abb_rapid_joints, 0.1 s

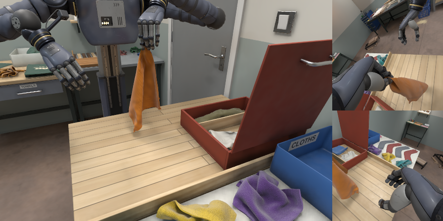R joints 38 65 -41 124 70 -57 44, 470 -183 1084, -11 42 -90, 97 24 -1, 48, tips 15 15 124, 21 79 125, 4 78 125, -12 79 122, -28 81 109. L joints 75 41 -62 127 68 -77 37, 447 49 1173, 2 -7 -100, -72 70 -6, 0, tips 16 -47 123, 22 -54 127, 4 -45 125, -12 -47 121, -28 -49 109. Torso joints 809. Base. Camera 1165 -195 1304, -81 37 -46, 41 91 1
T_ROB_R: MoveAbsJ [38.3,65.2,-40.7,124.0,70.5,-57.2,44.3], vmax, fine, tool0;
T_ROB_R: g_MoveTo 48.2;
T_ROB_R: Set_thumb [15.2,15.1,124.4];
T_ROB_R: Set_index [20.9,78.5,125.5];
T_ROB_R: Set_middle [3.8,78.2,125.4];
T_ROB_R: Set_ring [-12.3,78.7,121.6];
T_ROB_R: Set_little [-27.9,80.5,109.0];
T_ROB_L: MoveAbsJ [74.8,41.4,-62.3,126.7,68.2,-77.3,37.4], vmax, fine, tool0;
T_ROB_L: g_MoveTo 0.0;
T_ROB_L: Set_thumb [15.9,-46.6,123.2];
T_ROB_L: Set_index [22.4,-53.6,126.6];
T_ROB_L: Set_middle [3.7,-45.2,124.6];
T_ROB_L: Set_ring [-12.3,-47.3,121.4];
T_ROB_L: Set_little [-27.9,-49.2,109.4];
Set_torso [808.9];
Set_base [0.0,0.0,0.0];

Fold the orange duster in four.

T_ROB_R: MoveAbsJ [35.2,66.2,-40.3,121.4,75.0,-52.0,39.5], vmax, fine, tool0;
T_ROB_R: g_MoveTo 48.1;
T_ROB_R: Set_thumb [15.0,15.3,124.4];
T_ROB_R: Set_index [21.0,78.5,125.5];
T_ROB_R: Set_middle [3.9,78.9,124.8];
T_ROB_R: Set_ring [-12.7,78.3,121.9];
T_ROB_R: Set_little [-27.9,80.6,109.0];
T_ROB_L: MoveAbsJ [73.9,42.3,-61.2,124.8,73.7,-73.6,26.6], vmax, fine, tool0;
T_ROB_L: Set_thumb [20.2,-78.0,105.3];
T_ROB_L: Set_index [19.1,-28.5,115.0];
T_ROB_L: Set_middle [5.2,-36.6,119.5];
T_ROB_L: Set_ring [-12.3,-47.3,121.5];
T_ROB_L: Set_little [-27.8,-49.7,109.4];
Set_base [0.2,0.0,0.0];
